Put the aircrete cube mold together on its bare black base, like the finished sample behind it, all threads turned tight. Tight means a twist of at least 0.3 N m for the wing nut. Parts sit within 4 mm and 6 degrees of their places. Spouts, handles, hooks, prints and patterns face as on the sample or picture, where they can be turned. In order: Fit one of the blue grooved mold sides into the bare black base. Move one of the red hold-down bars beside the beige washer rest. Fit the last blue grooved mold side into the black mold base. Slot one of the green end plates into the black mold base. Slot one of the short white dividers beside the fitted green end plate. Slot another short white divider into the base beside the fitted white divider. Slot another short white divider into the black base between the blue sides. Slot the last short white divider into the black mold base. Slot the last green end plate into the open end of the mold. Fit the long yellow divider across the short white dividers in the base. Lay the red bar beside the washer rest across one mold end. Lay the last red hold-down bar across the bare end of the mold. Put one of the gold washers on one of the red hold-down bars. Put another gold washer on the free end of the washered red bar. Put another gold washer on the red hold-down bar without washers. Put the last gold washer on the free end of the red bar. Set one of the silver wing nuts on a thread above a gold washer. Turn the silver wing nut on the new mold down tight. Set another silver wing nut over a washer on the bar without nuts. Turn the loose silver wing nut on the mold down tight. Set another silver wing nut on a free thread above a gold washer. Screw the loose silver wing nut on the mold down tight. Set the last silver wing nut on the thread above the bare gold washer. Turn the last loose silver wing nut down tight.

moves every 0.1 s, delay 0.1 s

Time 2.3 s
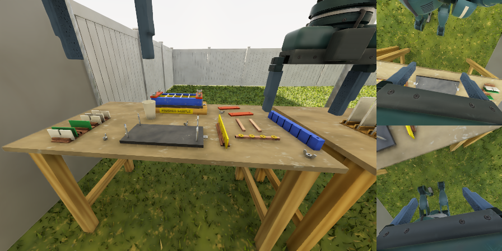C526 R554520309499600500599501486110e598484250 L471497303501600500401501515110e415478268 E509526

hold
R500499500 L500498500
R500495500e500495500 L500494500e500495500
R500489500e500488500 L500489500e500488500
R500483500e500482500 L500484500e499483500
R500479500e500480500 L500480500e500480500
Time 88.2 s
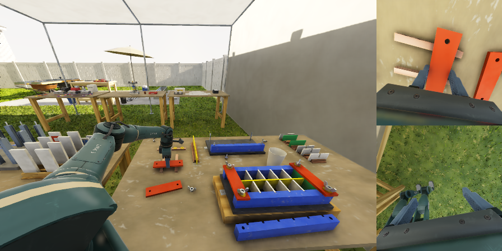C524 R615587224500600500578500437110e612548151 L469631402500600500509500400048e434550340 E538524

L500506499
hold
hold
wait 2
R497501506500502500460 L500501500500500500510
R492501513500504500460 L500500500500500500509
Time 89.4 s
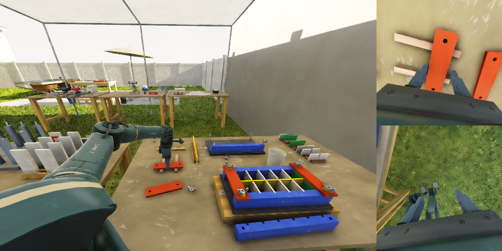C524 R606589239500600499569500427071e619534165 L469628400500600501509501400057e432548339 E538524

R472504549500513500500e507470563 L498471458
R472504549501512500500e501476563 L499472454
R472504549501512500500e496481563 L500472454
R473504549501513500500e492486561 L499472454
R473504550501513500500e488490559 L499473454
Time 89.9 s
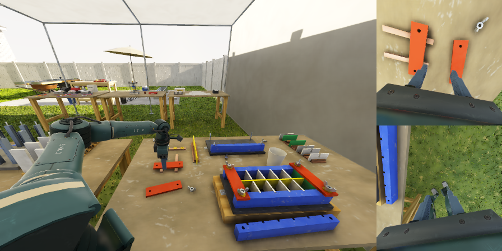C524 R591591265500600499550499414040e621518199 L469612379500600501509501400057e413543329 E538524

R472504550501513500500e484494557 L499473454
R472504550501513500500e480497555 L499472454
R472504550501513500500e477500553 L499472453
R473504550501512500500e474502550 L499472454
R473506550501512500500 L499474457
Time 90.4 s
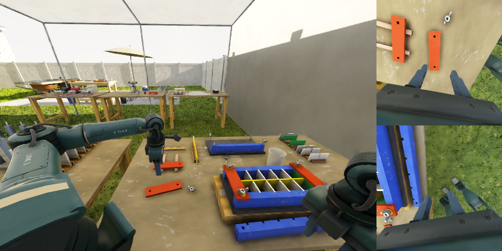C524 R575593292500600499528499404040e612516230 L468597354500600501509501400057e401545319 E538524

R474511548501512500500 L499478462
R479524539501510500500 L499484473
R485538528501507500500 L500491484
R493546516 L501496492
R499545506e494523513
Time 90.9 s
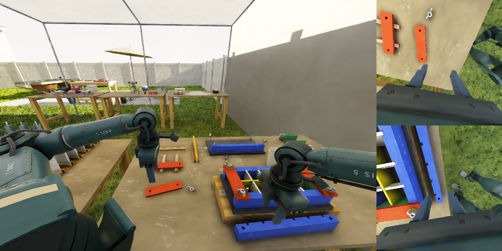C524 R563604313500600499510500400040e598524252 L468587337500600501510501400057e397546314 E538524

R501534501
R501521500
R501510500
hold
hold
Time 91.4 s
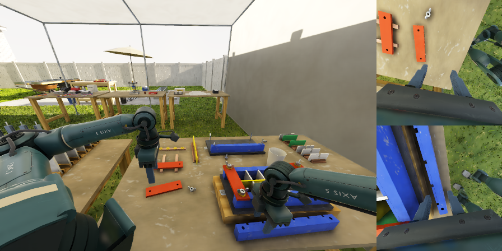C524 R562620315500600500509500400040e596532256 L468587337500600501509501400057e397546314 E538524

hold
hold
R505501501
R510502502
R517504503
R521506503
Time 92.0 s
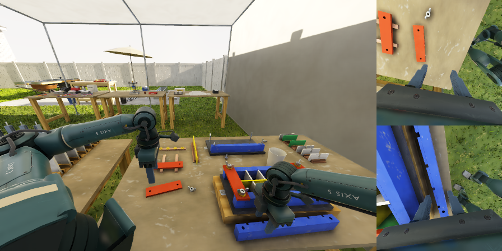C524 R565620315500600500509500400040e597533255 L468587337500600500509500400057e397546314 E538524

R523506504
R521506504
R516507503
R508510501
R503511500
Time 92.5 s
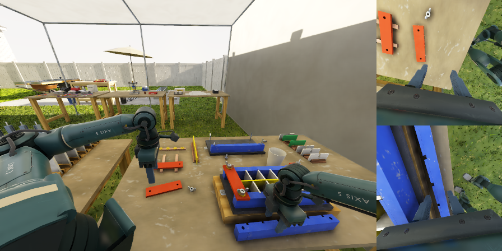C524 R575624317500600500509500400040e600536253 L468587337500600500509500400057e397546315 E538524

R501511500
R500510500
R500509500
hold
hold
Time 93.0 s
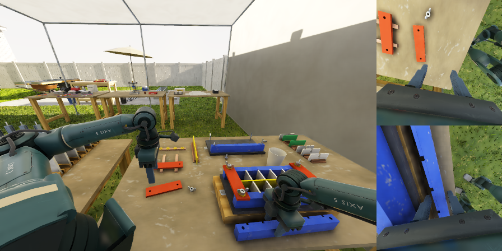C524 R576630317500600500509500400040e600540254 L468587337500600500509500400057e397546314 E538524

R499500500
hold
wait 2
R500500500500500500460
hold
hold
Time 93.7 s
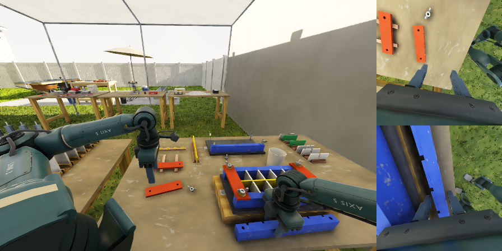C524 R576630317500600500509500400040e600540254 L468587337500600500509500400057e397546315 E538524

hold
hold
hold
R500497501
R500492500
R500482501
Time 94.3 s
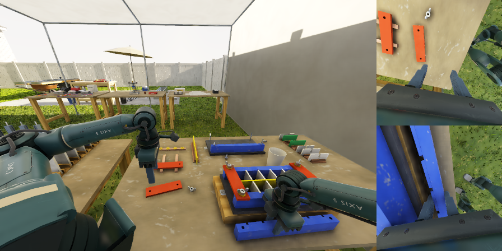C524 R575629317500600500509500400026e600540254 L468587337500600500509500400057e397546314 E538524

R501471500
R501460500 L499499500
R500451500e500471494
R500447500e498468493
R500445500
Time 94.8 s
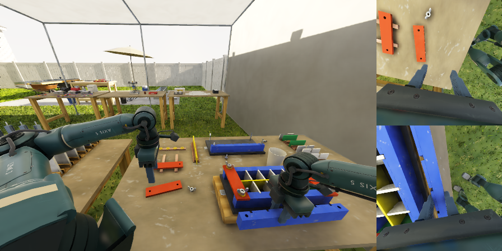C524 R576610317499600500509500400026e601531251 L468587337500600500509500400057e397546314 E538524

R500446497500501499500
R501448491500504499500
R503460479500508499500
R505476466500513499500
R506489457500517499500 L500500499
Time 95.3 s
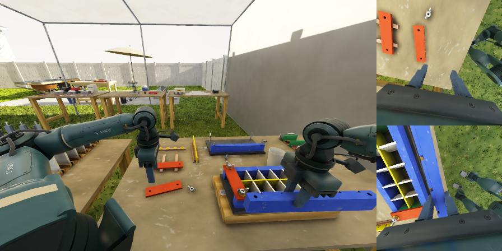C524 R576586311499600500500500400026e603516243 L468586337500600500509500400057e397546314 E538524

R506495454499519499500e515483464
R506496454499519499500e513485463
R506495454500518499500e512487460
R506495455500518500500e510490460
R506495454499518500500
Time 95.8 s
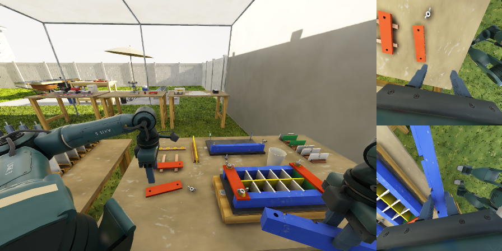C524 R580583287500600501466500406026e611508223 L468587337500600500509500400057e397546314 E538524

R505495456499517499500
R504495460499516499500
R504496468499513499500
R503498478499509499500
R502498489499504499500
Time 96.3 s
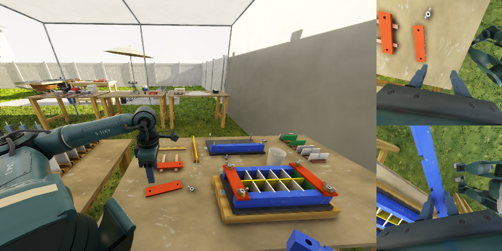C524 R582580267499600501441500419026e615507202 L468586337500600500509500400057e397546314 E538524

R501499496
hold
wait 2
E492503
E468512
E435524
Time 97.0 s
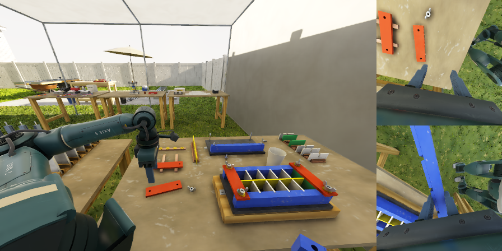C524 R582581265499600500440500420026e616507200 L467586337500600500510500401057e397546314 E538524

E404535
E387542
E389541
E410533
R500498500500500498500 E445520
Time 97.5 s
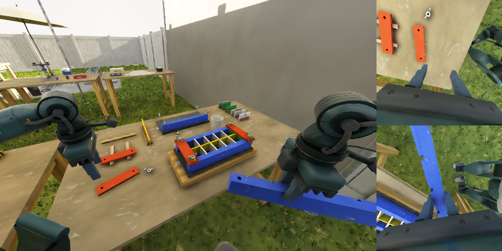C534 R557577299499600500482500402026e616503256 L422583311500600500553500415057e369542260 E511534

hold
hold
hold
hold
hold
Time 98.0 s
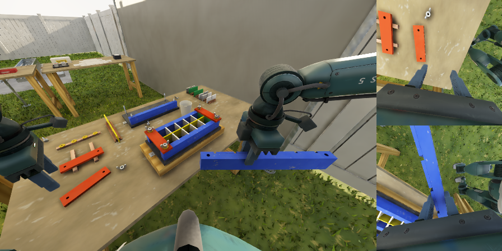C538 R542575309500600500501500400026e608501278 L407581295500600500569500427057e365541235 E500538

hold
B499500501
B496500505
B491501513
B485502522
B479503531
B473503539
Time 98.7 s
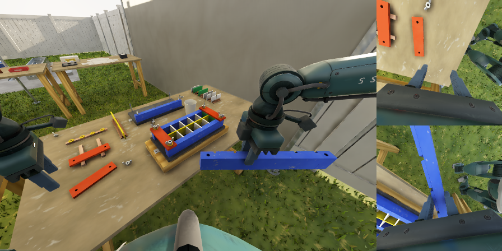C538 R542575309500600500501500400026e609501278 L407581295500600500569500427057e365541237 E500538

B468504547
B464504555
B459504561
B455504567
B452505571
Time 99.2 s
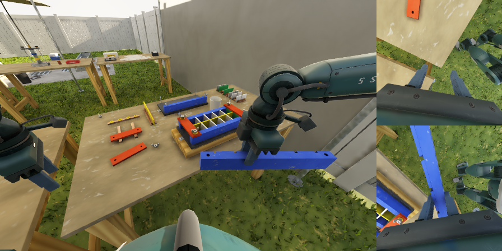C538 R542575309500600500501500400026e610501278 L407581295500600500569500427057e366541240 E500538

B449505576
B447505579
B445504581
B445504582
B444504582
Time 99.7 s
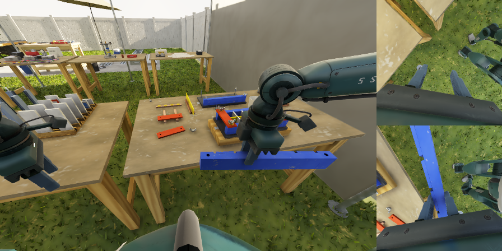C538 R542575309500600500501500400026e610501278 L407581295500600501569500427057e366541242 E500538

B444505582
B446505580
B448505579
B450504575
R501499500499501500500 B452504571
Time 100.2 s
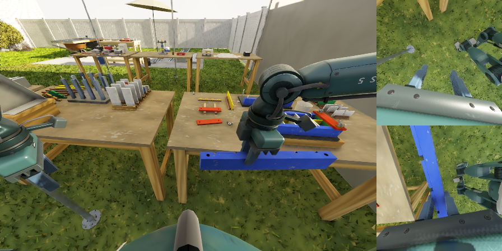C538 R542575309500600500501500400026e610501278 L407581296500600501569500427057e366541241 E500538

B456504565
R501498500500500499500 B461504558
R501499501 B465504552
B470504545
B476503537
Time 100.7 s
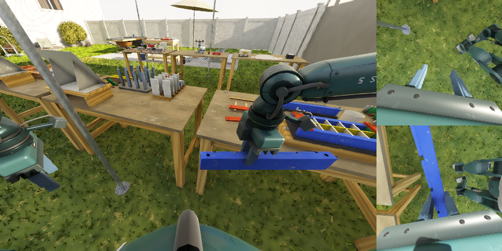C538 R542575309500600499500499400026e609501278 L407581296500600501569500427057e366541238 E500538

B481502529
B487502520
B493501511
hold
B501502501
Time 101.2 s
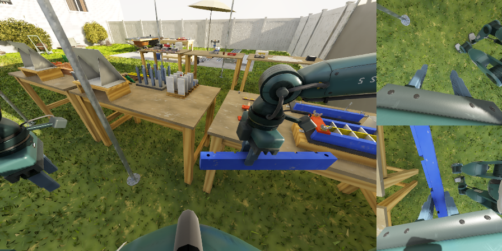C538 R542575309500600500500500400026e608501278 L407581296500600501569500427057e365541235 E500538

B502504503
B503507506
B504509508
B505511510
B506512512
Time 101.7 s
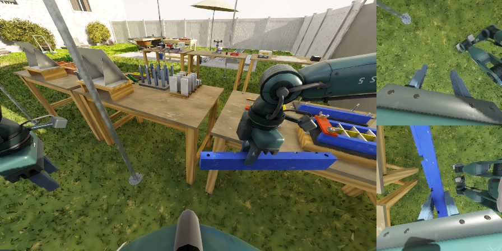C538 R542575309500600499500499400026e609501277 L407581296500600501569500427057e366541235 E500538

B507514513
B508516515
B510519518
B511521520
B511522521
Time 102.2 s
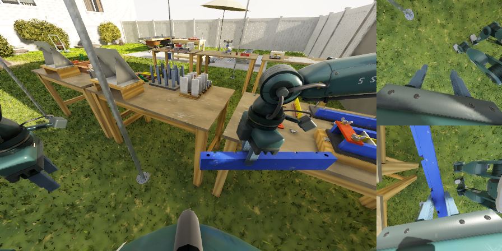C538 R542575309500600499500499400026e609501277 L407581296500600501569500427057e366541235 E500538

B512524522
B513526524
B514528526
B514529527
B515531529
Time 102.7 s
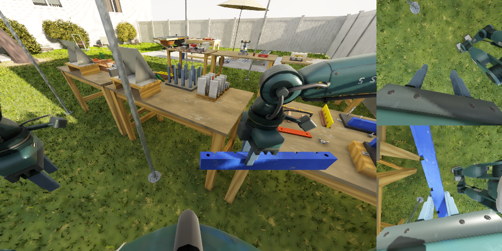C538 R542575309500600499500499400026e610501276 L407581295500600500569500427057e367541235 E500538

B516532530
B516534532
B517535533
B518536534
B518537535
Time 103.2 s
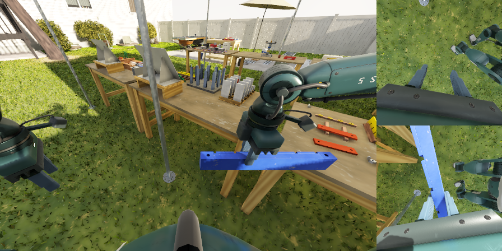C538 R542575309500600499500499400026e611501276 L407581296500600501569500427057e367541235 E500538

B518538535
B519539536
B520540537
B519540538
B519541538
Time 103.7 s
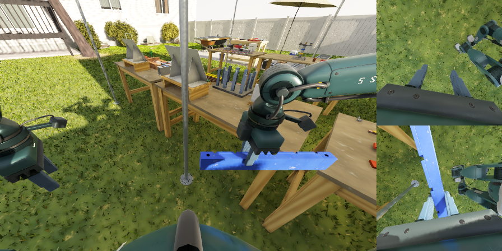C538 R542575309500600499500499400026e611501275 L407581295500600501569500427057e367541235 E500538

B520541538
B520542538
B520542539
B520542539
B520541539
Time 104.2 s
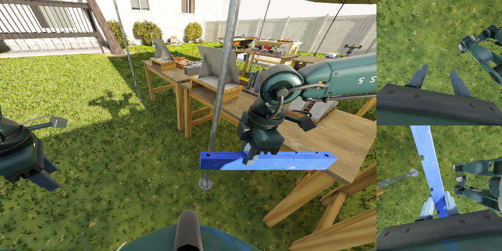C538 R542575309500600499500499400026e611501275 L407581295500600501569500427057e368541235 E500538

B520541539
B520541539
B520541538
B519540537
B519539536
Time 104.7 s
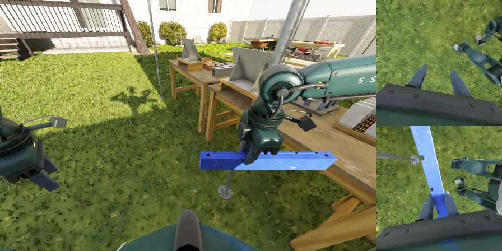C538 R542575309500600499500499400026e611501275 L407581295500600500569500427057e368541235 E500538

B519539536
B519538535
B518537535
B517536534
B517535533
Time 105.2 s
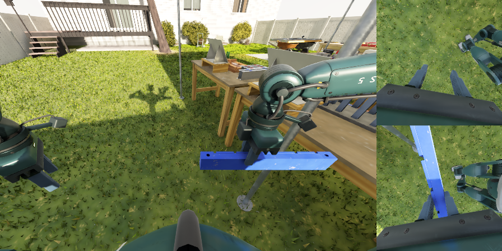C538 R542575309500600499500499400026e611501276 L407581295500600500569500427057e367541235 E500538

B516533531
B516532529
B515530528
B514529527
B513527526
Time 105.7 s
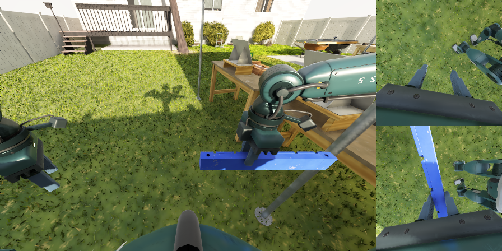C538 R542575309500600499500499400026e610501276 L407581295500600500569500427057e367541235 E500538

B513526524
B512523522
B511522520
B510520519
B509518517
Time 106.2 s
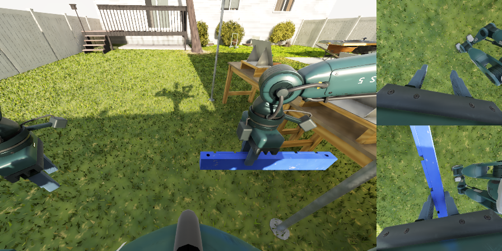C538 R542575309500600499500499400026e609501277 L407581295500600500569500427057e366541235 E500538

B508516515
B507514513
B506512511
B505510509
B504507507
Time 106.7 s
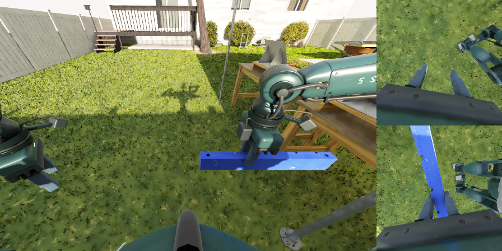C538 R542575309500600499500499400026e609501277 L407581295500600500569500427057e366541235 E500538

B503505506
B502503503
hold
B502500500
B505500500
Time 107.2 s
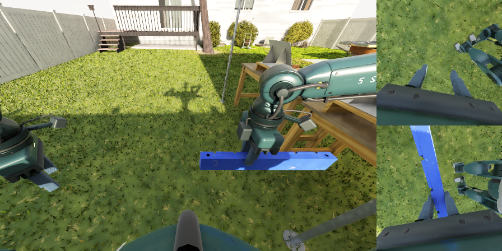C538 R542575309500600499500499400026e608501278 L407581295500600500569500427057e365541235 E500538

B509501500
B512501500
B516501501
B520500501
B523500500
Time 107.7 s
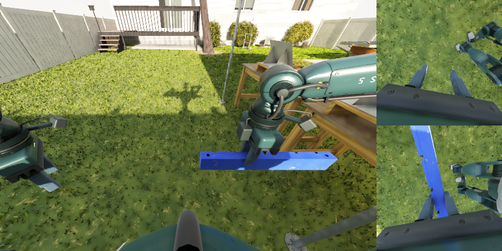C538 R542575309500600499500500400026e608501277 L407581296500600501569500427057e365541234 E500538

B526501500
B529501500
B533501500
B536501500
B539502501
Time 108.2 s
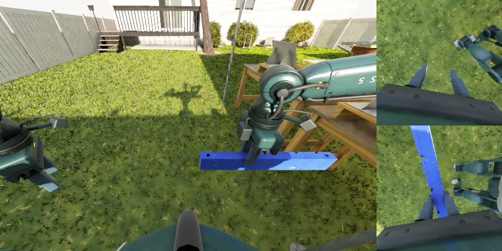C538 R542575309500600499500499400026e608501276 L407581296500600501569500427057e365541233 E500538

B542502501
B545501500
B548501500
B551501501
B553502501
